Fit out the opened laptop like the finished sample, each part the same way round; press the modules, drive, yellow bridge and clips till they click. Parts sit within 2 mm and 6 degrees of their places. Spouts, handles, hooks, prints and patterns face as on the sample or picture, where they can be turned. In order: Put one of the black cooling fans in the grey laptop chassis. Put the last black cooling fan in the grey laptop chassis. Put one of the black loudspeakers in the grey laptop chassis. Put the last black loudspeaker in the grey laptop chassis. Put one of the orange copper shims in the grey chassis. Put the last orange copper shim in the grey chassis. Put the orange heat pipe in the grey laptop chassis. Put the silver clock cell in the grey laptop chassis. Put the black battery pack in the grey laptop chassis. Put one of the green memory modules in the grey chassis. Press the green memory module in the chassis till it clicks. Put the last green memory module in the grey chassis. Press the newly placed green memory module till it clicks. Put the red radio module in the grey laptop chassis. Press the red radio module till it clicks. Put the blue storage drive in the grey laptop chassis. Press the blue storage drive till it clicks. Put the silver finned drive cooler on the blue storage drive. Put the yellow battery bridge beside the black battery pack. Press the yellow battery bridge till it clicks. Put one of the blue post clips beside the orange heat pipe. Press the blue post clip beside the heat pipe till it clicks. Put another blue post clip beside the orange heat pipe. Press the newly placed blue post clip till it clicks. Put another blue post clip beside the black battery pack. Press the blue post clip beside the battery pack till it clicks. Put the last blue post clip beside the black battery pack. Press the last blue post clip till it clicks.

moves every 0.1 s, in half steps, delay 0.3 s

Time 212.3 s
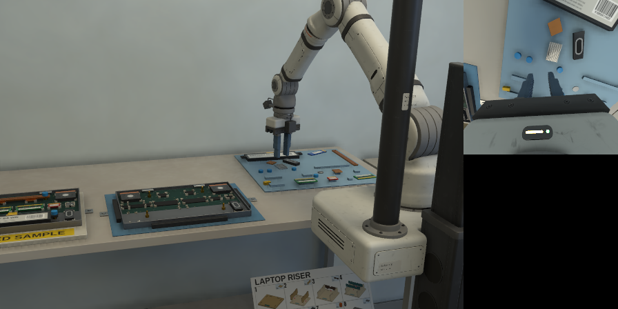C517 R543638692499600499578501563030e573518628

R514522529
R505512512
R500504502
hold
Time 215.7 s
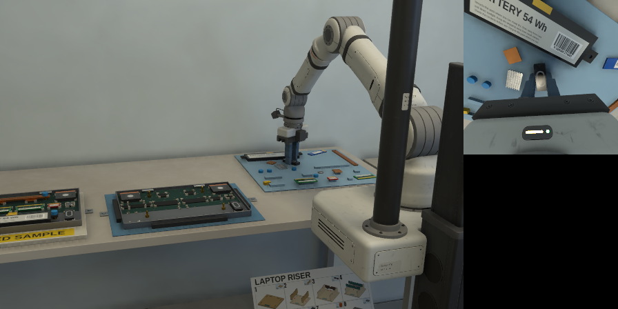C517 R552651712499600500571501570021e577535641

R436464434498508500500
R427484424498508500500
R425496418500508500500
R425498416500510500500
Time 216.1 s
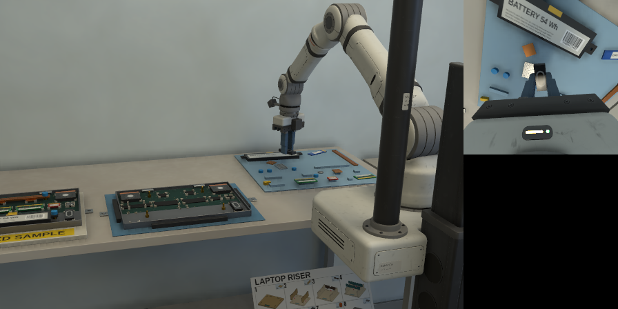C517 R548641707499600501573500569021e575525635

R423498416500510500500
R423500418500508500500
R423502418498508500500
R425500418498510502500
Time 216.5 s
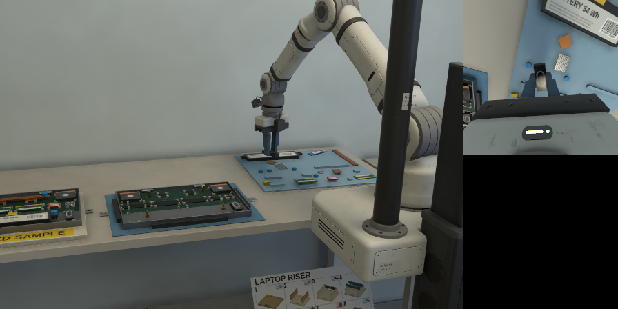C517 R533638690499600501577500564021e567519625

R423498418500510502500
R423498418500508500500
R423500418500508500500
R425500418498510502500
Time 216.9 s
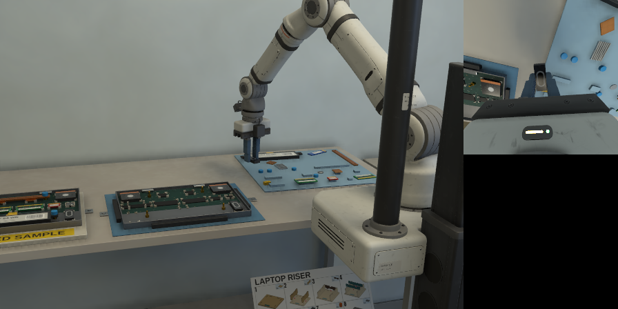C517 R517638673500600500581500559021e558516617

R425500416498510502500
R423498418500510500500
R423500418500508500500
R423500418500508502500
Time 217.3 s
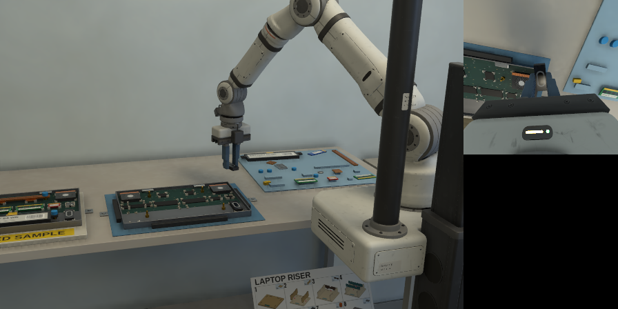C517 R500638656500600501585500553021e550515607

R425500418500510502500
R425500418500510500500
R423498418498508500500
R423498418498508502500
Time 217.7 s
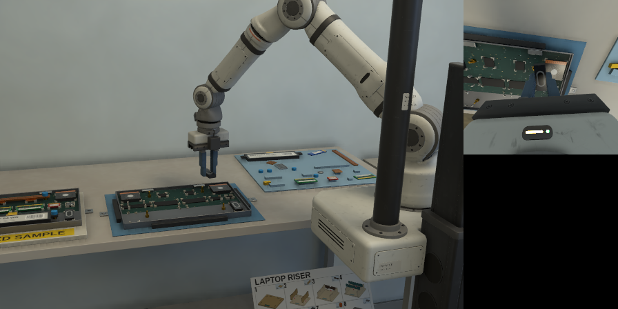C517 R482638636499600501589500547021e541516598

R425500418500510502500
R425500416500510500500
R423500418500508500500
R423500420500508502500
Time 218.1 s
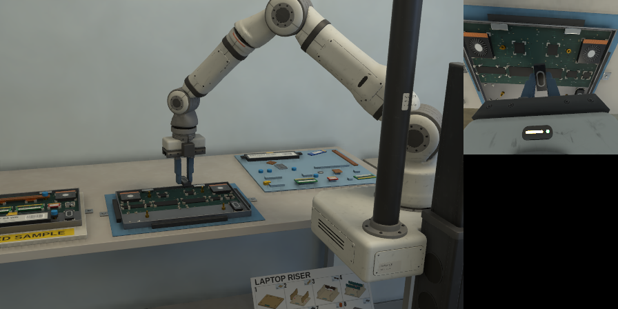C517 R466637618499600501591501540021e533520589

R427504422500508502500
R434512426500508500500
R447526443498506500500
R464536462498504502500
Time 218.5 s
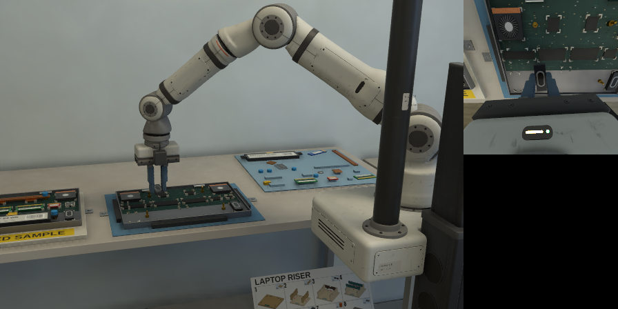C517 R450638601499600501594500534021e525526579

R481540481
R494536492
R498526498500500500500
R500512500
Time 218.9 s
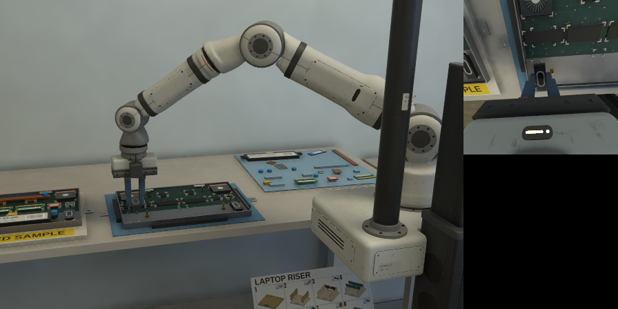C517 R438643589499600501596501530021e518536573

R500504500
hold
hold
hold
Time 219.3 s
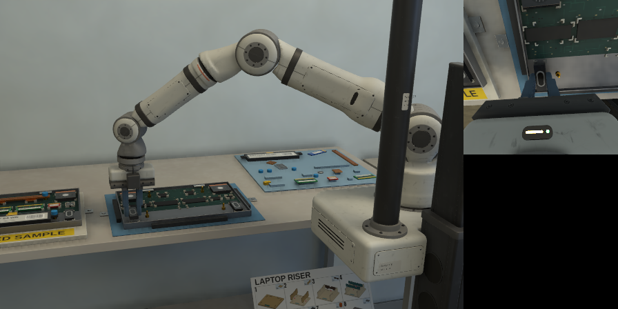C517 R437648587499600501596501529021e516539573

hold
R500500500
R500502502
R500504502500502500500
R502504502
R502504500
R500506500
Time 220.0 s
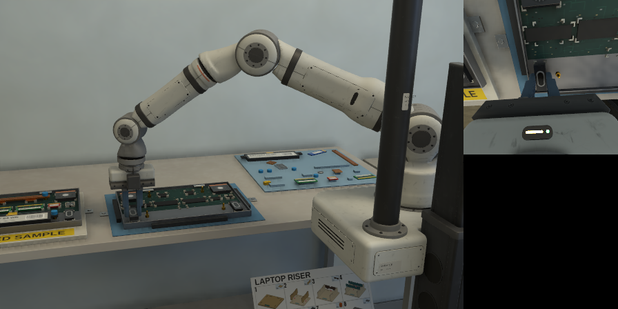C517 R437649588499600501596501529021e516540573

R500508500
R500506500
R500502500
hold
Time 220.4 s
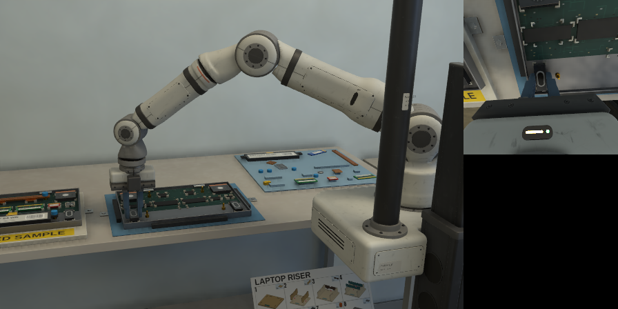C517 R438650588499600501596501528021e516540573

R500500500
hold
hold
R500500500500500500510
R500500500500500500505
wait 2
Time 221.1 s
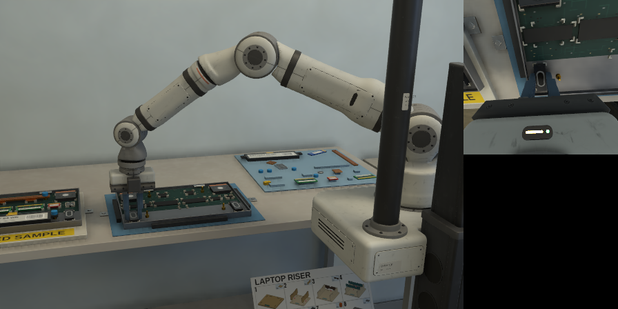C517 R438651588499600501596501528021e515541573

R500496500
R500490500
R502476500
R506456504500502500500
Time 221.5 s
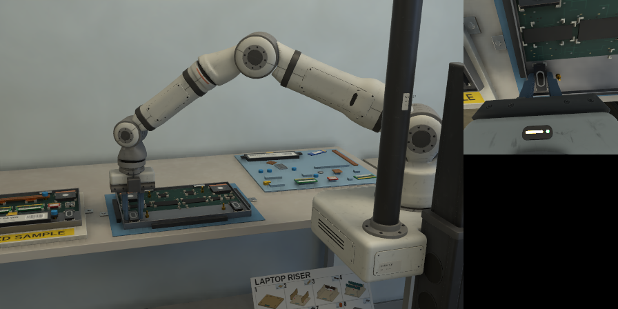C517 R438651588499600501596501528026e515541573

R521448513500506500508
R542450526500512500500
R567466542500520500500
R588482559500528500500
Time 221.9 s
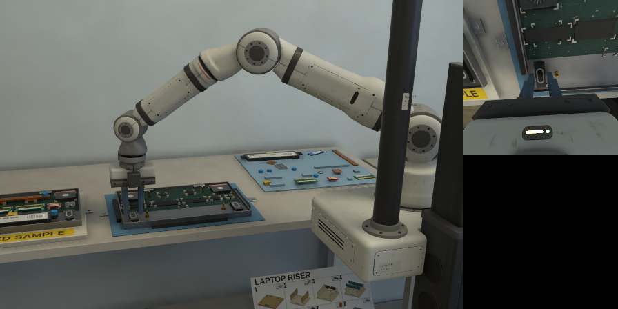C517 R438646588499600501596501528026e517537573

R602496568498532500500
R608500572498534500500
R610500572500534498500
R612500572500534498500
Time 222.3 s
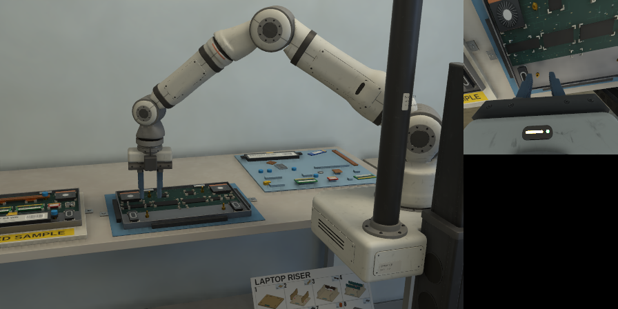C517 R451638597498600501599501514034e525525577

R610500572500534498500
R610500572500534500500
R610500572500534500500
R610500572500534498500
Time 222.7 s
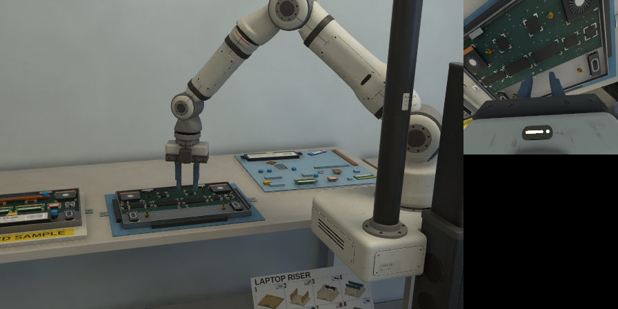C517 R474638612499600501599502489034e537514586

R610500572500534498500
R610500572500532500500
R610498572500532500500
R611498574500534498500
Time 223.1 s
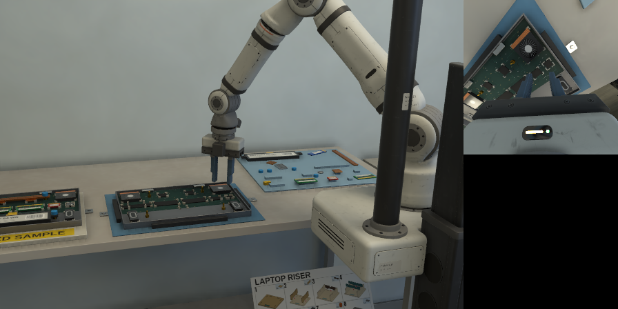C517 R498638627499600500594501465034e548508594

R610500572500534498500
R610500572500534498500
R610500572500534498500
R611500574500534498500
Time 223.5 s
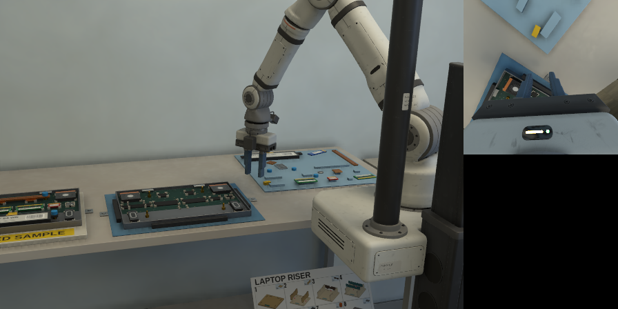C517 R521638643499600500582501443034e561504603

R611500574500534500500
R609500574500534500500
R609498574500534498500
R610500572500534498500
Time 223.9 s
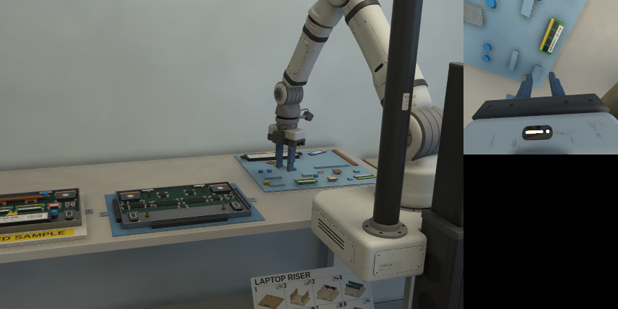C517 R542638656499600500568500426034e573503612

R608502570502532498500
R602506566502530498500
R583512555500526498500
R560520541500520498500
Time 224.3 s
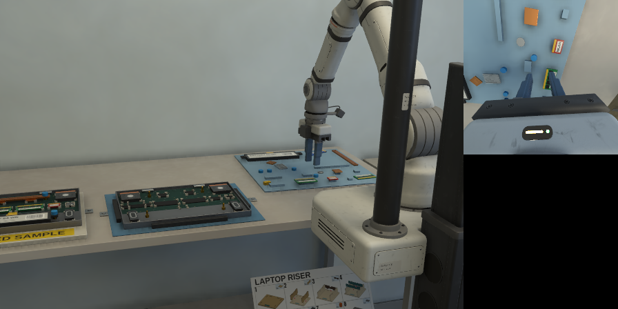C517 R568638673499600499544500410034e586505620

R536520526500512500500
R515514511
hold
hold
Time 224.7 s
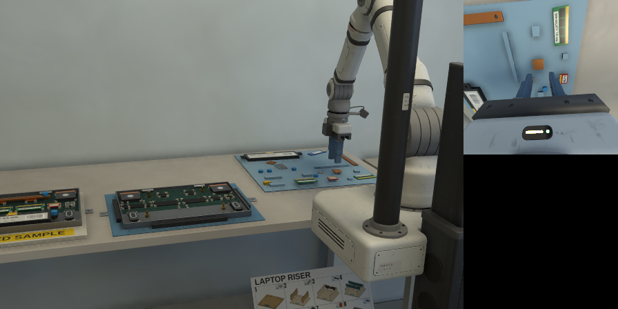C517 R586641685499600499526500403034e595509627

hold
R500500500
hold
hold
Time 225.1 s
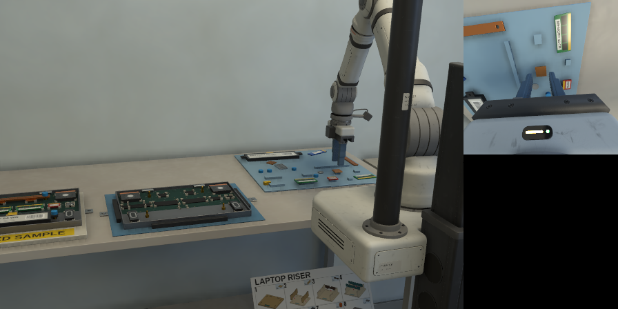C517 R588643687499600499524500403034e596511629

R500502500
R500506500502500498500
R500514500502502498500
R500522498
R502526498
R500524500
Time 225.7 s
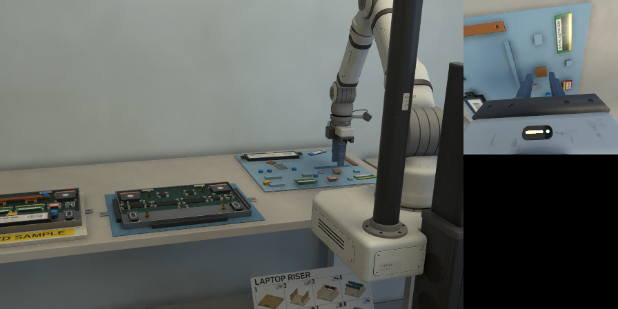C517 R588644687500600500524500403034e596511629

R500518500
R500510500
hold
hold
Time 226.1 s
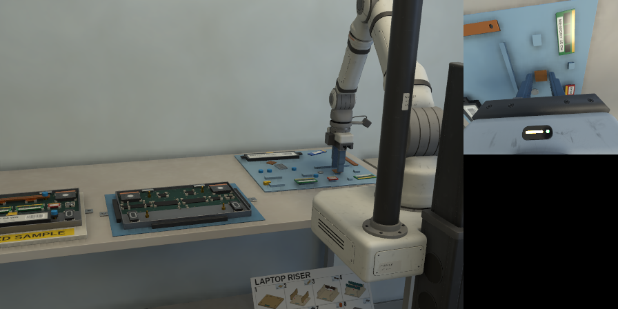C517 R588649686500600500523500403034e595514631

R500498500500500500485
hold
hold
hold
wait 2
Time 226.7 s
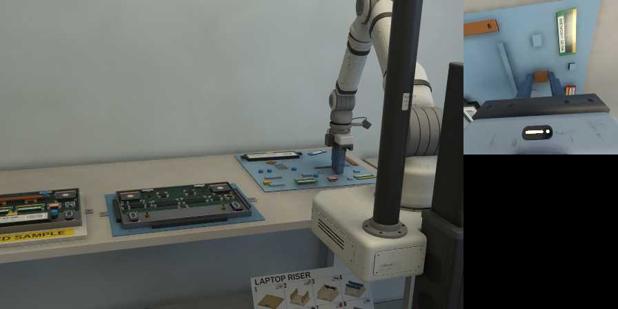C517 R588650686500600500523500403033e595515632

R500500500500500500493
R500500500500500500504
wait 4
R500494500
R498484498
R494464494500498500500
R483448491500494500500
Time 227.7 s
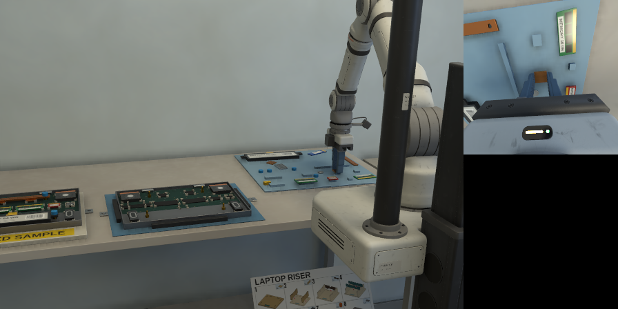C517 R588650687500600500523500403025e595515632

R461448482500486500500
R436458474500478500500
R414476465500472500500
R401492460500468500500
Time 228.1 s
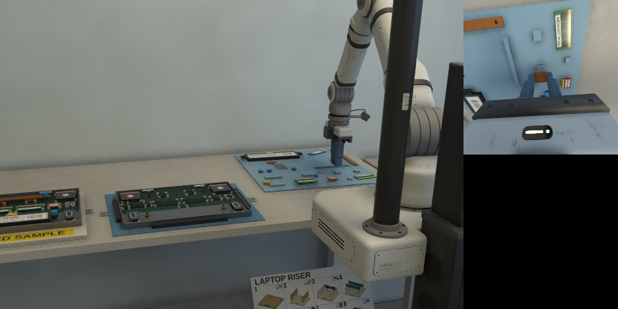C517 R586643686500600500525500403025e595511628

R397500456500464500500
R397500456500464500500
R397498456498464502500
R395498456498464502500
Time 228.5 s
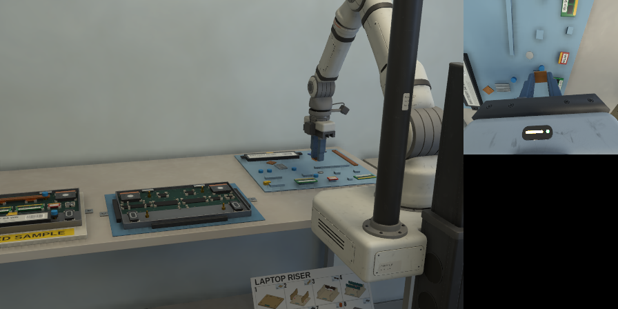C517 R570637679500600501543500410025e586506621

R395500456500466500500
R395500456500466500500
R397500456500464502500
R397500456500464502500
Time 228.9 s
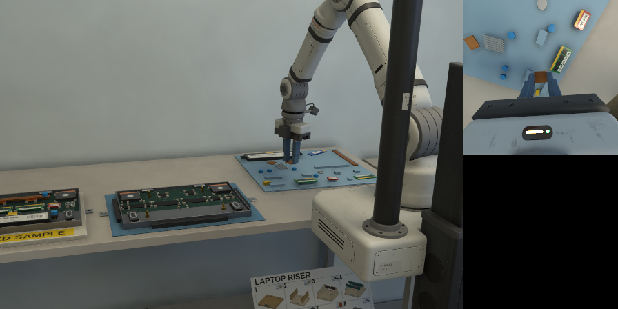C517 R545637668500600500568500427025e575506616

R397500456500464500500
R395498456500464500500
R397498456500464500500
R397500458500466502500
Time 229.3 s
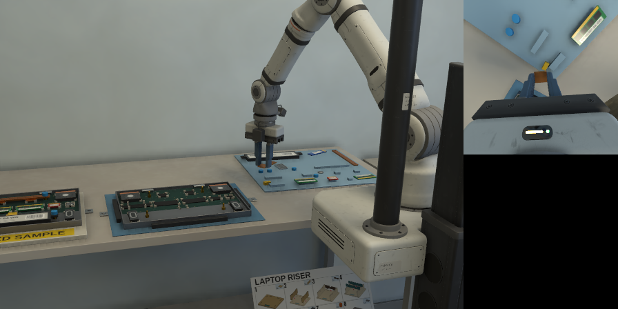C517 R526637660500600501583500444025e563508611

R397500456498466502500
R395500456498464500500
R395498456500464500500
R397498456500466500500
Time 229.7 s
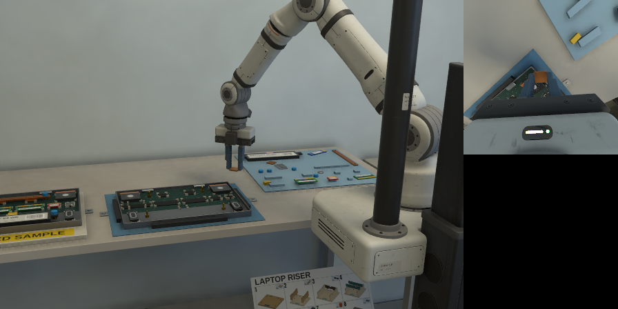C517 R501637649500600501596500471025e552512606

R397500456500466500500
R397500458500464502500
R399504458500464502500
R405508459500468502500
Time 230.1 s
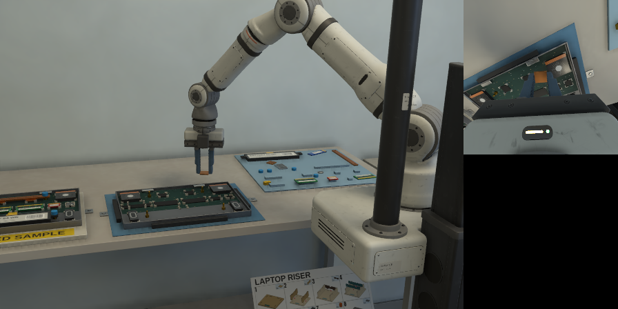C517 R479637640501600501600499496025e541518601

R420522467500474500500
R440534475500480500500
R467540486500488502500
R486536495
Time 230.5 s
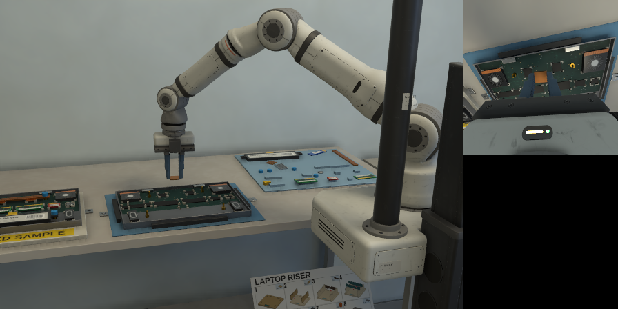C517 R458639631500600501598500521025e530528596

R496524498
R500514500500500500500
hold
hold
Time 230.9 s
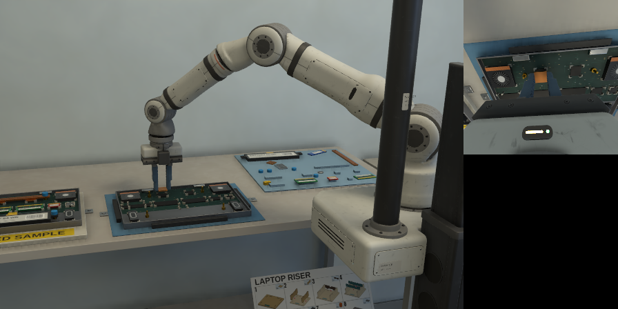C517 R451647629500600501596500528025e524537595

R500500500
hold
hold
hold
hold
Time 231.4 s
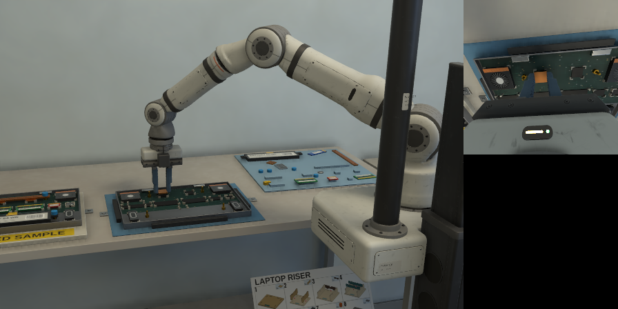C517 R451648629500600501596500528025e523538595

R502502500
R502504498
R502504498
R500504498
R500506500
hold
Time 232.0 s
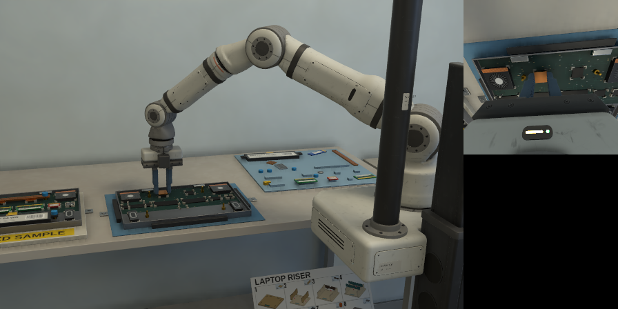C517 R452648628500600501596500528025e523539595

hold
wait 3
R500500500500500500510
R500500500500500500505
hold
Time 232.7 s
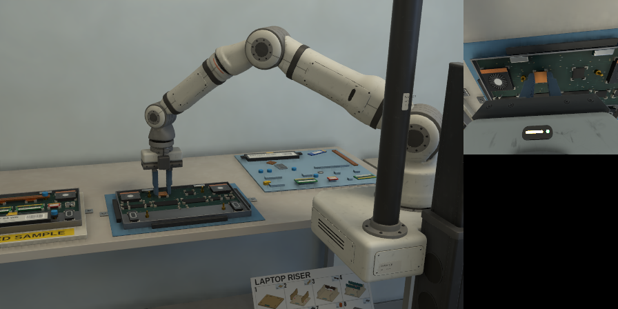C517 R452649628500600501596500528025e523539595

hold
hold
hold
R500496500
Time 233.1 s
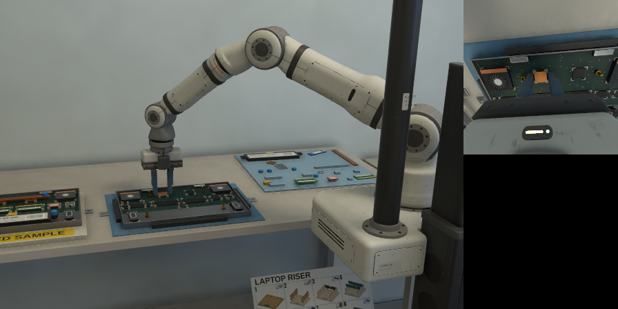C517 R452649628500600501596500528031e523539595

R500490500
R504474502500498500500
R510456507
R525448525500494500504
R549458547500488500500
R570474570500484500500
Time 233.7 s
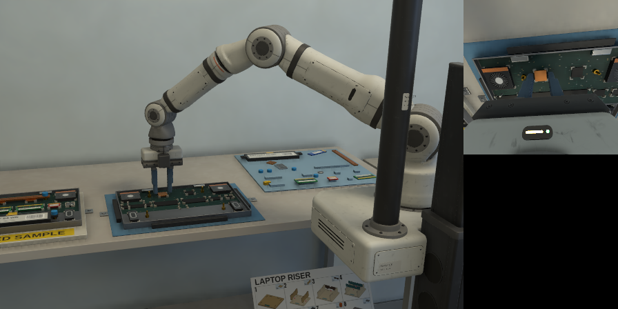C517 R452647629500600501596500529030e524538595

R585488585500480500500
R594496593500478498500
R598500594500478498500
R598500596500478500500
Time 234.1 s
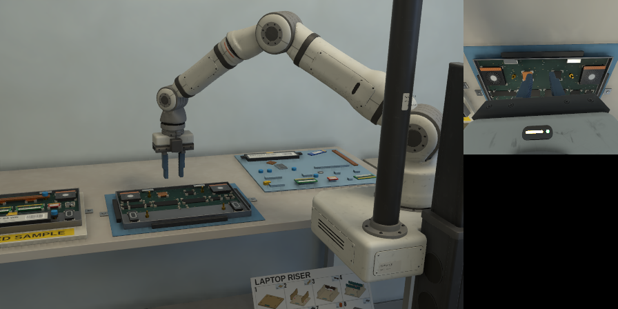C517 R461638638499600501593500536034e530529599

R598500594500478500500
R598500594500478498500
R598498594502476498500
R598498596502476500500
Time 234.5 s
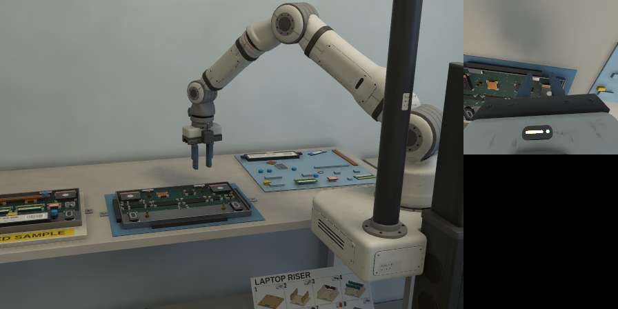C517 R481638658499600500586500551034e541525609

R598498594500478500500
R598500594500478500500
R596500597502478500500
R596504593502478498500
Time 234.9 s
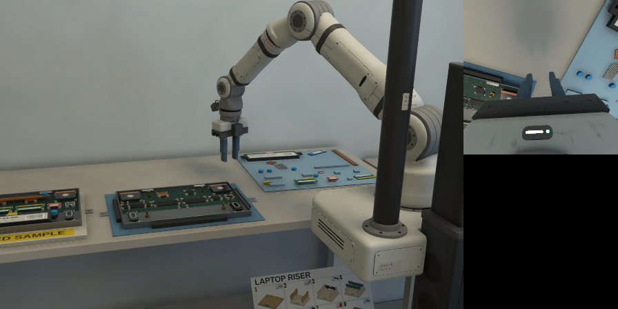C517 R502638678499600500576500565034e552524620

R591512589500478498500
R577520576500482500500
R557528557500486500500
R534526532502492500500
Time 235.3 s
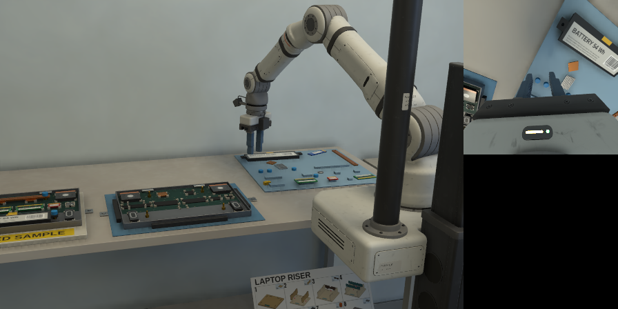C517 R523638698499600500565500576034e562528631

R515516515
R504506504
R500502500
hold
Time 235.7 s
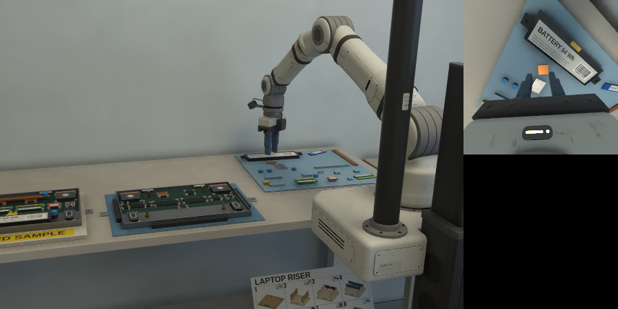C517 R535643711499600500556501583034e568535638

hold
hold
hold
R500502500
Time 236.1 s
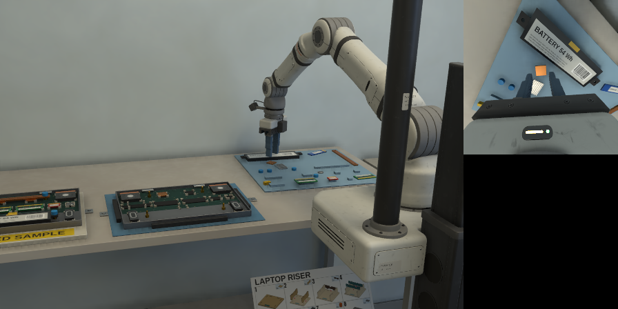C517 R536644711499600500556500583034e569536639

R500506500
R498514502498500500500
R498522502
R498530500
R500528500
R500518500
